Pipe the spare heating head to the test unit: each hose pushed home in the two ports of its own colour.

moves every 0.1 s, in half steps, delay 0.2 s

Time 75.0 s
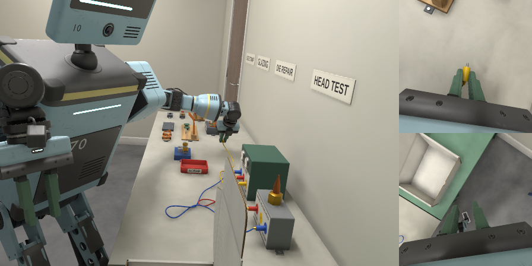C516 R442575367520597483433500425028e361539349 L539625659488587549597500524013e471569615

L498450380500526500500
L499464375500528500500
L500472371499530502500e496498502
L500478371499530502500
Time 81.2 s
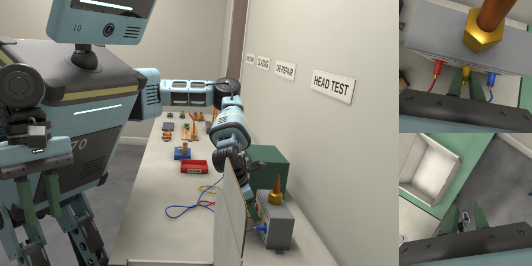C516 R442575367520597483433500425028e361539349 L553628471550587503507500400023e527545538

L460440495
L446424496
L437416496e493460508
L433416495
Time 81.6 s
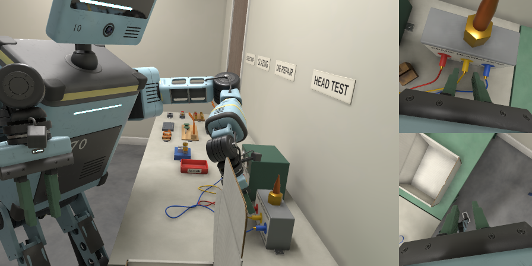C516 R442575367520597483433500425028e361539349 L547618471550587503507500400028e526540539

L436426495
L443438493
L459462496
L473482498
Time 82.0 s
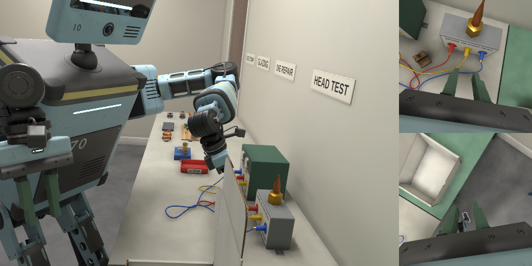C516 R442575367520597483433500425028e361539349 L533601470550587503507500400028e524531540

L487496500
hold
hold
hold
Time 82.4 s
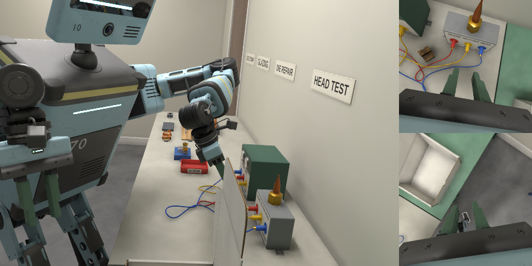C516 R442575367520597483433500425028e361539349 L527598470550587504507500400028e523527538

hold
hold
hold
hold
